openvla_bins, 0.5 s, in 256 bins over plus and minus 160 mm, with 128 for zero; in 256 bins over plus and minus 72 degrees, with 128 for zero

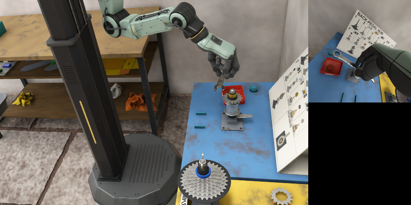R 253 -110 1165, 17 77 61, 91 11 -39, 12, tips 20 41 148, 31 72 149, 8 72 149, -14 51 68. Base. Camera 1679, -14 -77 -62

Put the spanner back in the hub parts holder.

87 143 119 127 114 118 0 128 128 128 128 128 128 128 128 128 128 128 128 128 128 128
